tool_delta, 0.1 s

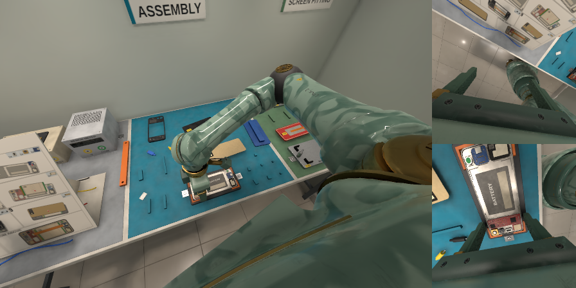R -55 479 203, 0 100 0, 32 0 -95, 80. L -443 229 -35, 0 100 1, 83 0 55, 110. Base. Camera 1327, 0 78 63, 100 0 0

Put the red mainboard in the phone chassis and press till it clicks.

R501500496 L500500500 B500500500
